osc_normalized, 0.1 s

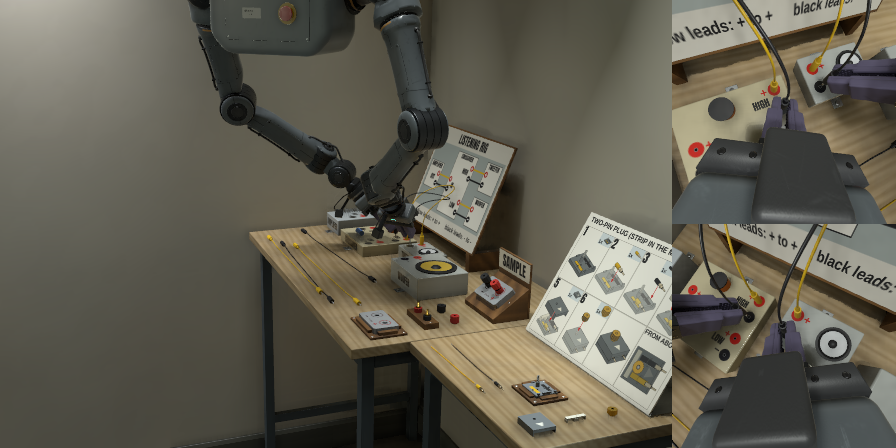R 323 -199 904, 71 -6 -71, -8 -100 0, 9. L 378 -126 898, 19 -68 -71, -96 -27 0, 10. Base. Camera -1812 -1038 1580, 86 43 -27, 45 -89 0

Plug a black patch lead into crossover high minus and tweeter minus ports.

[-0.003, -0.002, -0.013, 0.004, -0.006, 0.000, 0.99, 0.000, 0.000, -0.010, -0.010, 0.003, 0.000, 1.00, 0.000, 0.000, 0.000]
